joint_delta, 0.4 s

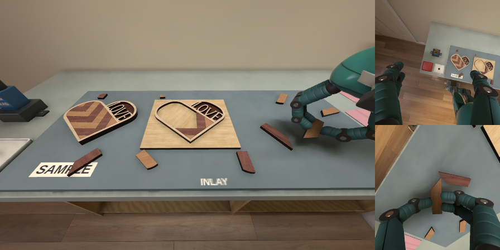R joints 68 77 -76 128 70 -71 25, 363 -254 53, 12 0 -99, 69 71 8, 14, tips 0 -18 130, 12 13 131, -12 13 131. L joints 62 116 -7 106 -66 105 -54, 323 433 496, 41 7 -91, 17 -99 0, 126, tips 0 75 145, 12 -74 147, -12 -74 147. Torso joints 481. Base. Head 0 45. Camera 189 0 237, 71 0 -71, 0 -100 0

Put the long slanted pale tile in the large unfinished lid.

R504350524530360440849486t500504498i500497499m500497499 L496496502500498501501500 E500499
